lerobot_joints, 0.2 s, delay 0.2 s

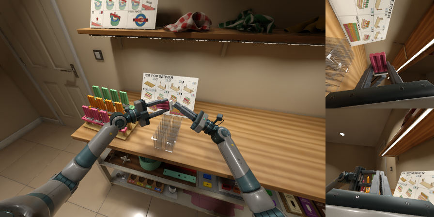R joints 32 13 -32 92 -58 36 -69, 667 82 1114, 28 89 35, 96 -24 -16, 5. L joints 22 33 -16 116 -111 35 87, 680 142 1095, 69 -72 0, 22 21 95, 46. Torso joints 751. Base. Head 14 37. Camera 140 23 1490, 77 20 -60, 25 -97 0
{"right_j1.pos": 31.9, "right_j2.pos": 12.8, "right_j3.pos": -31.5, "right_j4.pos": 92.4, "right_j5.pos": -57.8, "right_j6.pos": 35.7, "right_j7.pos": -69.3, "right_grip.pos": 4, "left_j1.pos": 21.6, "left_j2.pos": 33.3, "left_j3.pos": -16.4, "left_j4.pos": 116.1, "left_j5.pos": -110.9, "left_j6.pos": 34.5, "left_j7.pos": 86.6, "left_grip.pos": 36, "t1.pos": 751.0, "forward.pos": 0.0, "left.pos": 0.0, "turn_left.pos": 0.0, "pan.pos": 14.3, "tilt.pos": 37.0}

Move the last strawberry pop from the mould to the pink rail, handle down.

{"right_j1.pos": 31.9, "right_j2.pos": 12.6, "right_j3.pos": -31.6, "right_j4.pos": 92.3, "right_j5.pos": -57.9, "right_j6.pos": 35.7, "right_j7.pos": -69.4, "right_grip.pos": 20, "left_j1.pos": 21.5, "left_j2.pos": 33.6, "left_j3.pos": -16.3, "left_j4.pos": 115.8, "left_j5.pos": -110.0, "left_j6.pos": 34.2, "left_j7.pos": 86.0, "left_grip.pos": 33, "t1.pos": 751.0, "forward.pos": 0.0, "left.pos": 0.0, "turn_left.pos": 0.0, "pan.pos": 14.3, "tilt.pos": 37.1}
